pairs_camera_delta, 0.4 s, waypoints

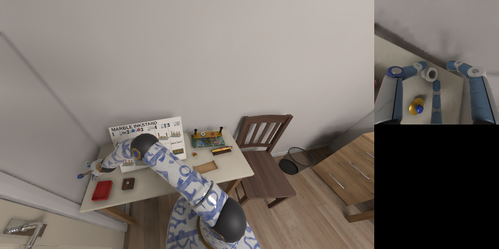R -573 273 770, -74 29 61, -5 -92 38, 47, tips 0 -31 147, 27 16 146, -27 15 147. Base. Camera 1598, 0 -71 -70

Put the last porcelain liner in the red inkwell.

position x=+0 y=+0 z=+0 rotation rx=+0.4 ry=+0.2 rz=-0.3 grip=-11 thumb thumb_x=+0 thumb_y=+8 thumb_z=+0 index index_x=+0 index_y=+0 index_z=+0 middle middle_x=+8 middle_y=-4 middle_z=+0 | base forward=+0 left=+0 turn_left=+0.0
